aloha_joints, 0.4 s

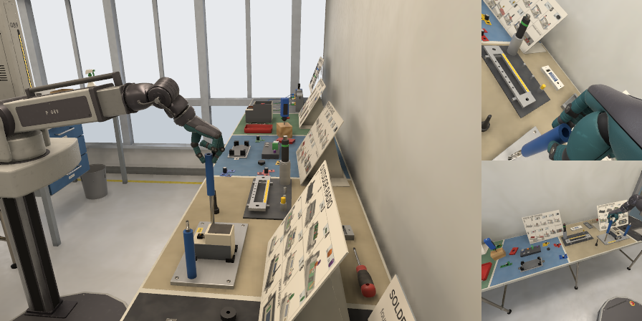R joints 8 99 58 17 -66 -30, 677 -21 239, 0 -2 -100, 94 34 0, 16, tips 15 31 122, 23 61 123, 6 61 123, -8 28 64, -17 31 56. Torso joints 678. Base. Camera 913 -995 587, -14 93 -34, 99 13 -3
[0.132, 1.723, 0.058, 0.295, -1.148, -0.527, 0.17, 0.015, 0.031, 0.122, 0.023, 0.061, 0.123, 0.006, 0.061, 0.123, -0.008, 0.028, 0.064, -0.017, 0.031, 0.056, 0.678, 0.000, 0.000, 0.000]

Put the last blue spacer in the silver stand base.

[0.131, 1.593, 0.052, 0.315, -1.024, -0.570, 0.01, 0.015, 0.043, 0.118, 0.022, 0.056, 0.122, 0.006, 0.056, 0.121, -0.008, 0.028, 0.063, -0.016, 0.031, 0.058, 0.678, 0.000, 0.000, 0.000]
